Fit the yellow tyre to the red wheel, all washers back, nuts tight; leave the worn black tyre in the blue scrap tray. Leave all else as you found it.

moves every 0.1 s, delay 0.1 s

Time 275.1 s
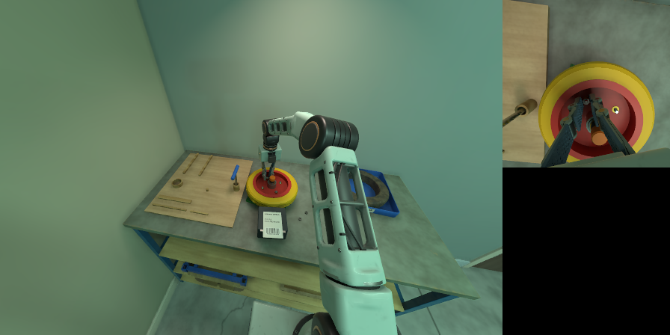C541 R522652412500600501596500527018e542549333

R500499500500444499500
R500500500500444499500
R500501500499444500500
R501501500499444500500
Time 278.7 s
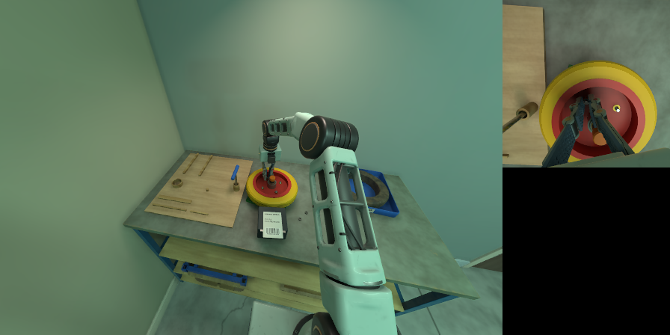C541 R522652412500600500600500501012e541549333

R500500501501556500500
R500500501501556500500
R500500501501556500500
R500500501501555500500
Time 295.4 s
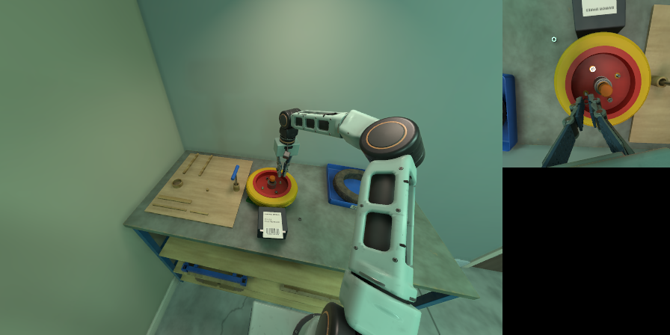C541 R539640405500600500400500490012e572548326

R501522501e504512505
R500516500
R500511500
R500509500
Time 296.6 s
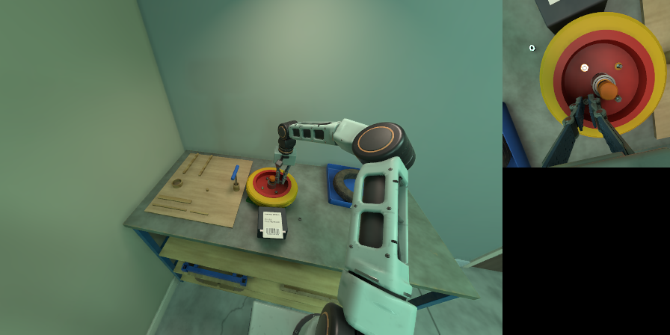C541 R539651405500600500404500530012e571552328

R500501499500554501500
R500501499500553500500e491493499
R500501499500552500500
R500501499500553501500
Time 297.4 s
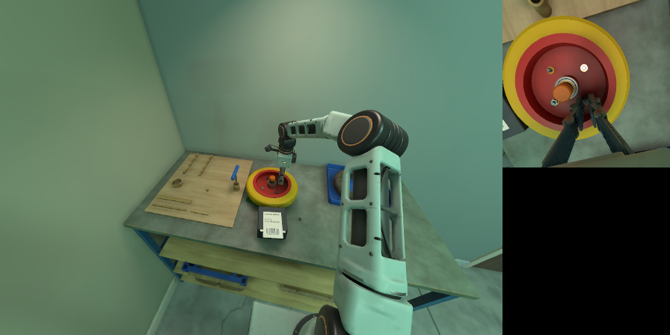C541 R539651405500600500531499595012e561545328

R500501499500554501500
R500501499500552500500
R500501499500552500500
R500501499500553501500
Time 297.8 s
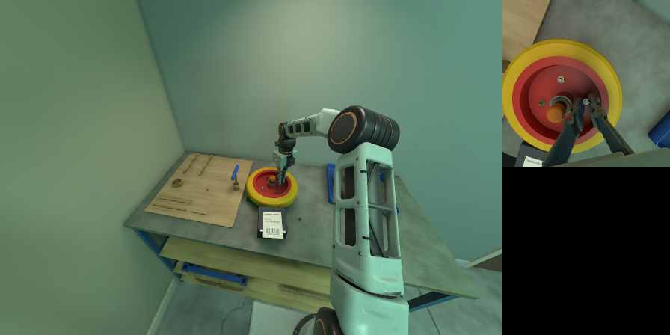C541 R539651405500600501589500545012e554542327

R500501499500553501500
R500501499500552500500e489498500
R500501500500553501500
R500501500500553501500
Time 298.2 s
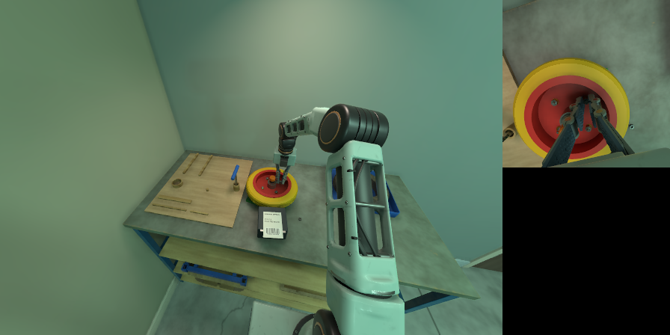C541 R539651405500600501595500468012e549540327

R500501500500553500500
R500501500500553500500
R500501500500553501500
R500501500500553501500
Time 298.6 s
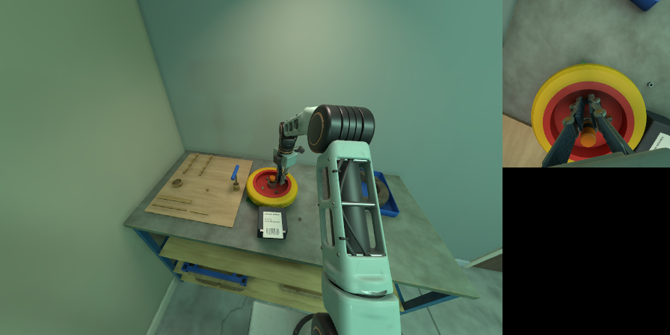C541 R539651405500600500543500410012e542540327

R500501500500552500500
R500501500500552500500
R500501500500553500500
R500501500500552500500
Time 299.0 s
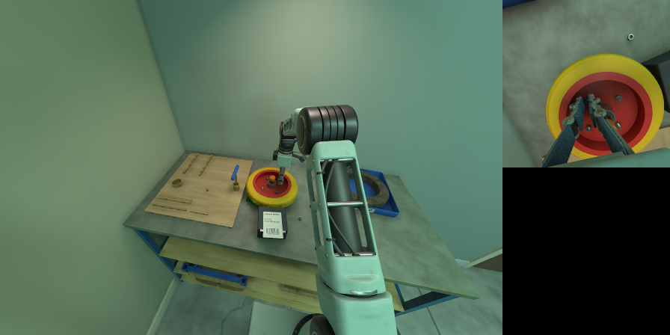C541 R539651405500600500467500406012e536540328

R500501500501553500500
R500501500501553500500
R500501500500553501500
R500501500500549500500e490503501
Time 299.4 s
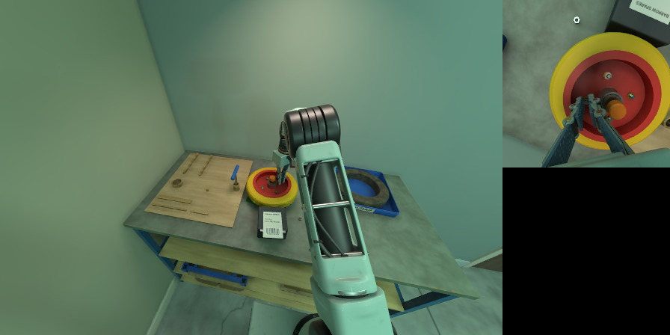C541 R539651405500600500409500458012e529541328

R500501500500530500500
R500501500500511500500
hold
hold
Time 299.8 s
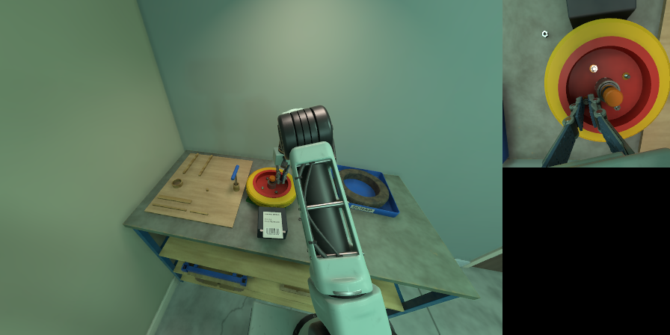C541 R539652405500600500400500494012e526542328

R500501500500499500510
R500501500500494500507
R500501500500475500500
R500499500500455500500
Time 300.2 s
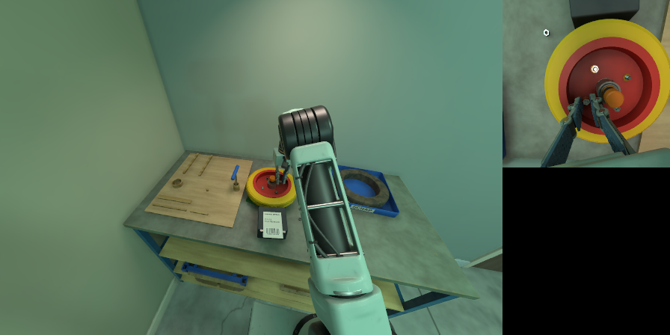C541 R539652405500600500401500486019e527542328

R500499500500445500500
R500500500500444500500
R500500500500444499500
R500500500500444499500
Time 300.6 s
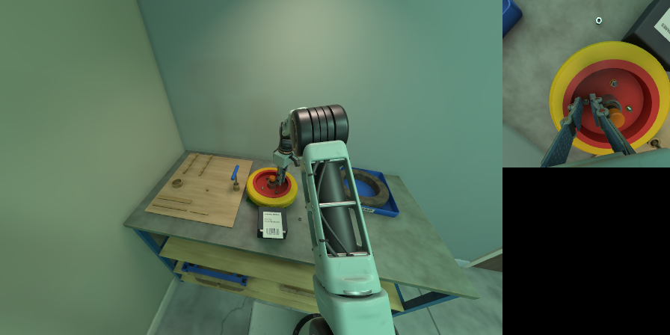C541 R539652405500600500441500419019e532540328

R500500500500445500500
R500500500500444500500
R501499500500444500500
R500500500499445500500
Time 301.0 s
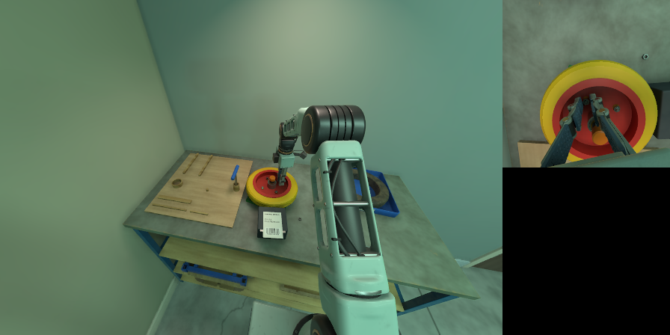C541 R538652405500600501521501402019e538540327

R500500500499445500500
R500500500500445500500
R500500500500445500500e518502500
R500500500500444499500
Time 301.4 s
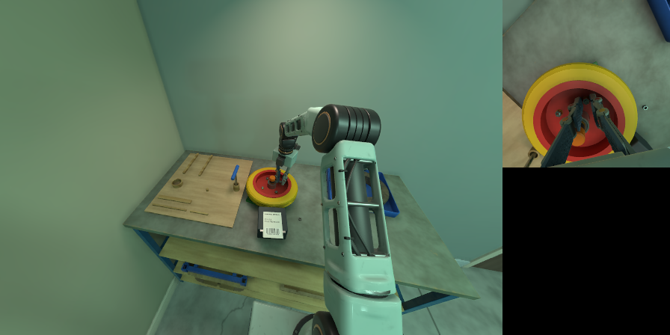C541 R539652405500600500586500450019e545540327

R500501501500444499500
R500501500500444500500
R500500500500444500500
R500500500500445500500
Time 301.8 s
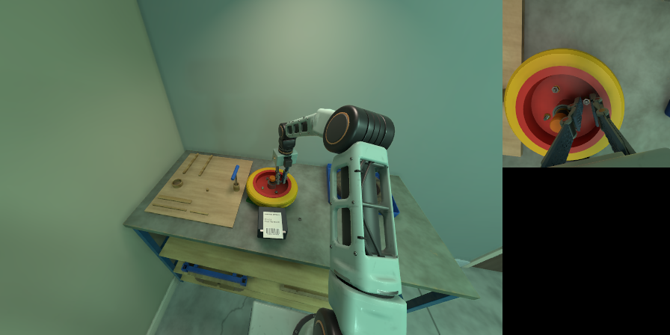C541 R539652405500600501595500531019e552542327

R500500499499445499500
R500500500499445499500
R500500500500444500500e518508501
R500500500500444500500
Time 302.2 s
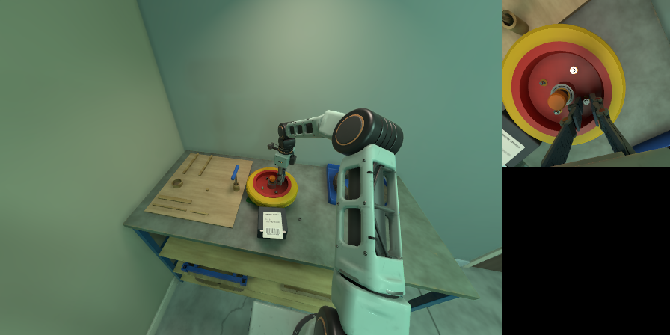C541 R539652405500600500541500591019e558544328

R500500500500445500500
R499500500500444500500
R500501500500444500500
R501501500500444500500
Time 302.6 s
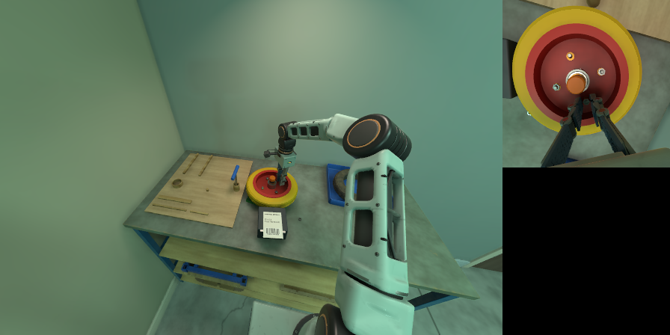C541 R538652405500600500460500592019e565547328

R500500500500445499500
R500500500500444499500e513511501
R499500500500444500500
R501500500500448500500
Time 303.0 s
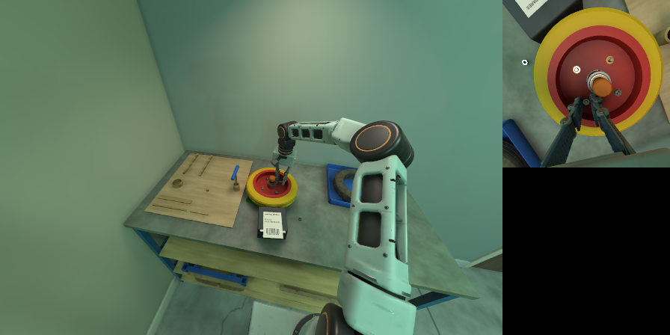C541 R539652405500600500405500532019e570551328

R500500500500467500500
hold
hold
hold
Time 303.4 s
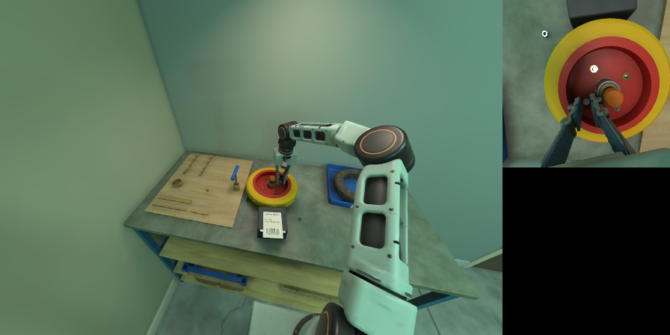C541 R539652405500600500400500493019e573554328

R500500500500501500495
R500500500500506500481
R500500500500525500500
R500500500500544500500
R500500500500554500500
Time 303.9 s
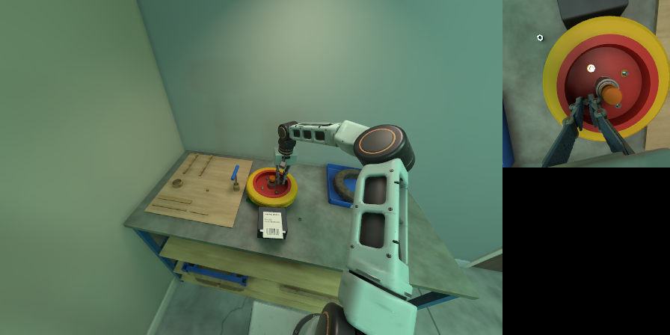C541 R539652405500600500400500509012e572553328

R500500500500556500500e490492499
R500500500500556500500
R500500500500555500500
R500500500500556500500
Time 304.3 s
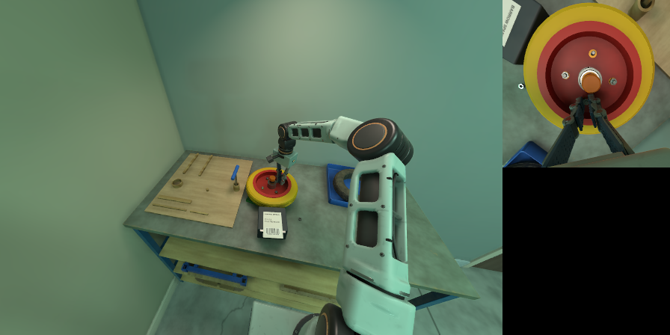C541 R539652405500600500439500579012e567549328

R500500500500556500500
R500500500500555500500
R500500500500556501500
R500500500501556501500
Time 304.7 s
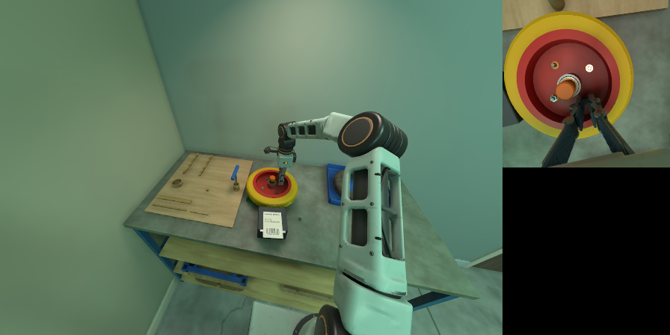C541 R539652405500600500517500599012e561546328

R500500500500556500500e488494499
R500500500500556500500
R500500500500556500500
R500500500500556500500
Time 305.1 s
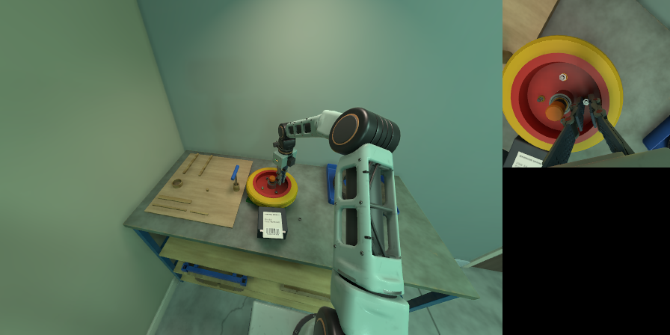C541 R538652405500600500585500553012e555543328

R500500500500556500500
R500500500500556501500
R500500499501556501500
R500500499501556500500
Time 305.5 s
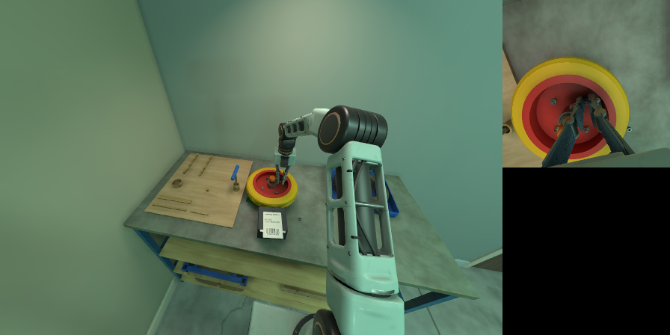C541 R539652405500600500596500473012e548541328

R500500500500556500500
R500500500500556501500
R500500500500556500500e488499499
R500500500500555500500
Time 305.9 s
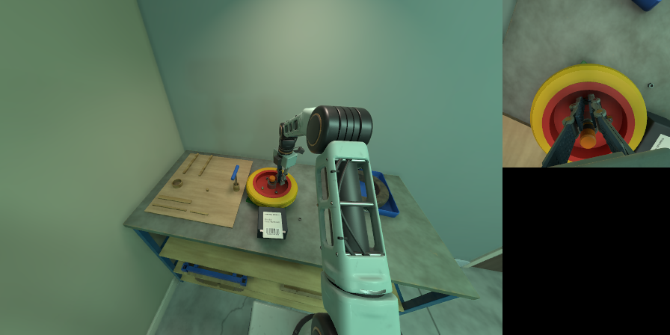C541 R539652405500600500544500410012e541540328

R500500500501556501500
R500500500501555500500
R500500500500556500500
R500500500500556500500
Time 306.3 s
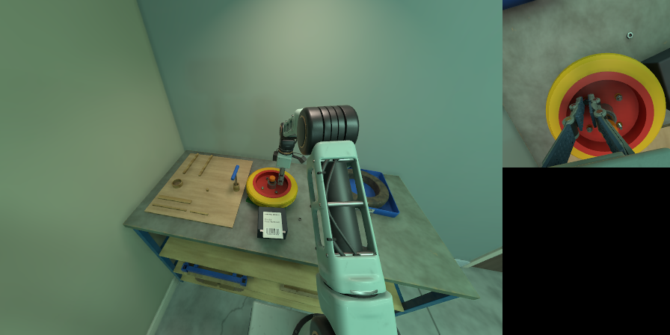C541 R539652405500600500463500407012e535540328

R500500500500556500500
R500500500500555500500
R500500500501552500500
R500500500501532500500
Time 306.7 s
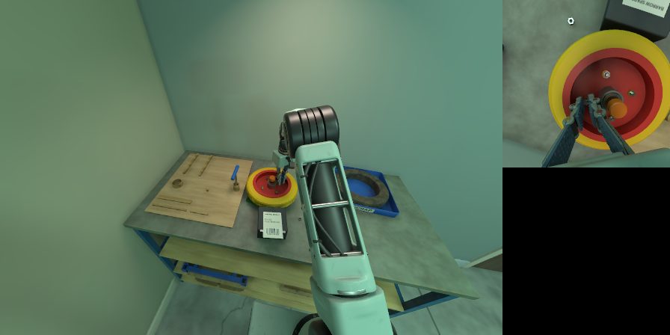C541 R539652405500600500406500465012e528542328

R500500500500512500500
hold
hold
R500500500500499500510
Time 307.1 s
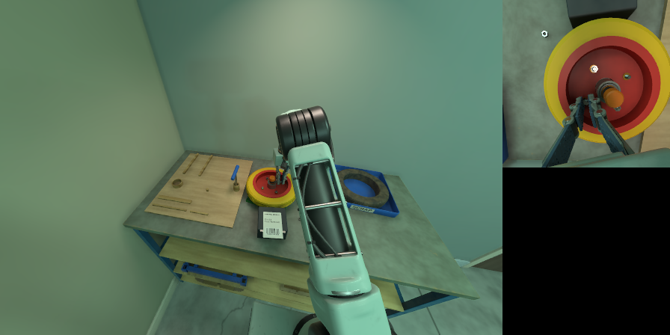C541 R539652405500600500400500494012e525542328

R500499500500494500506
R500499500500475500500
R500500500500456500500
R500500500500447500500
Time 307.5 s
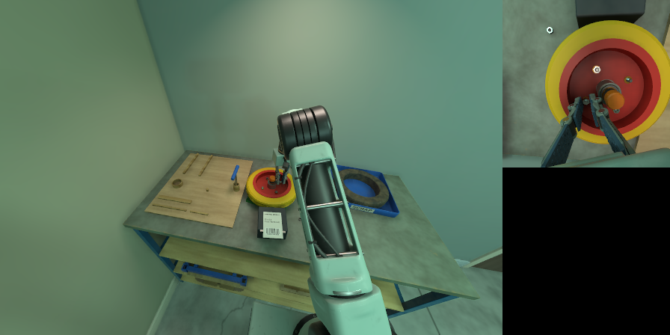C541 R539652405500600500403500477018e527542328

R500500500500444500500
R500500500500444500500e519498500
R500500500500444500500
R501500500500445499500
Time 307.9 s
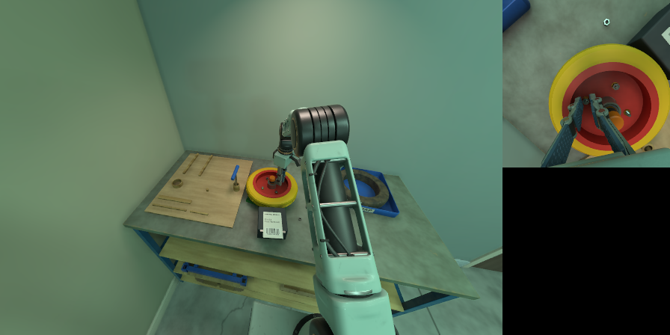C541 R538652405500600500450500413018e534540328

R500500500500444499500
R500500500499444500500
R500500500499444500500
R500500500500445500500
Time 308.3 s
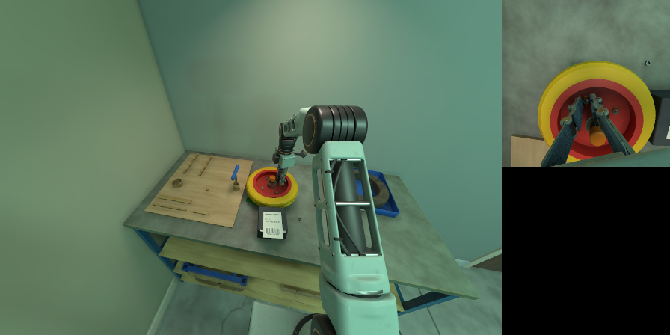C541 R539652405500600500531500405018e540540328

R499500500500445500500
R500500500500445500500
R500500500500444500500e519504501
R501500500500445499500
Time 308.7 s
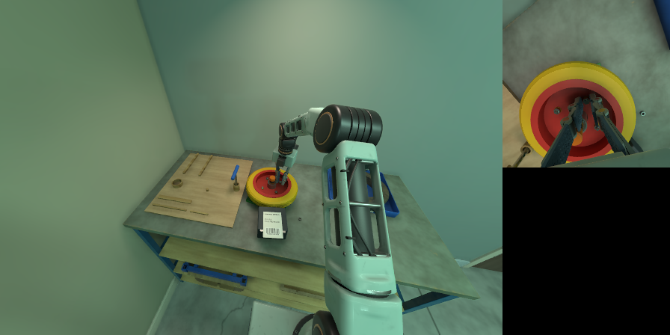C541 R538652405500600500591500459018e547541327

R501500500500445499500
R500501500499445500500
R499500500499444500500
R500500500500444500500
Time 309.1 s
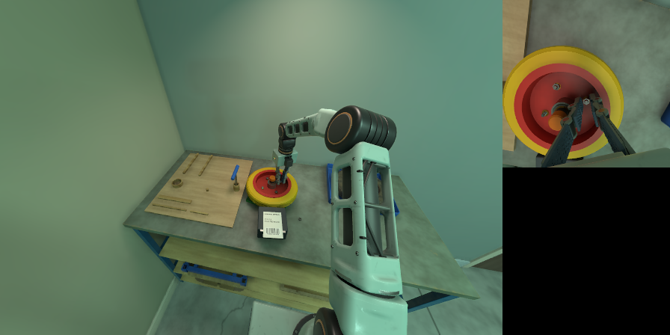C541 R539652405500600500592500540018e554542328

R500500499500445500500
R500500499500445499500
R500500500500444499500e516508501
R500501500500444500500
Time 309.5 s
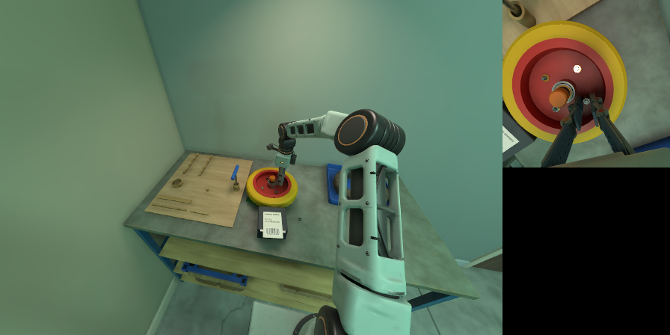C541 R539652405500600500532500595018e560545328

R501500501500444500500
R500500500500445500500
R499500500500445500500
R500501500500444500500
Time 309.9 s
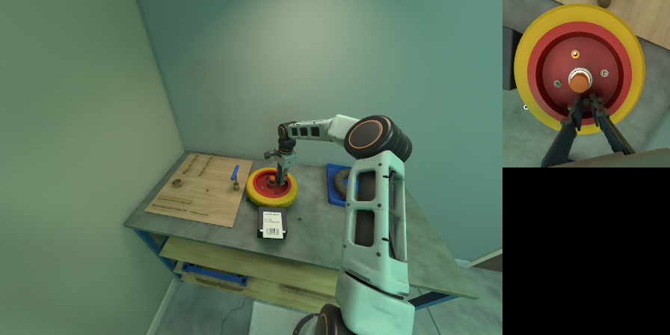C541 R539652405500600500451500587018e566549328

R500500500500445499500
R500500500500444499500
R500500500500448500500e512512501
R500500500500468500500
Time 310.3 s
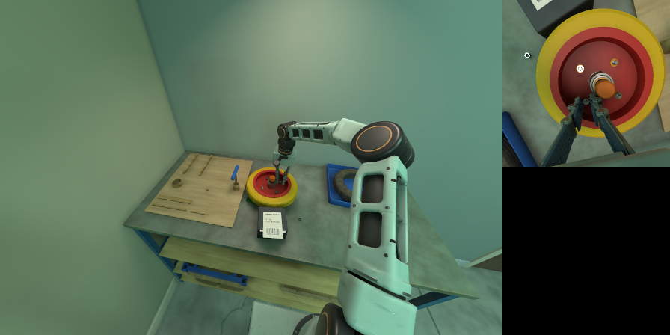C541 R539652405500600500402500522018e571552328

R500500500500488500500
hold
hold
R500501500500502500496
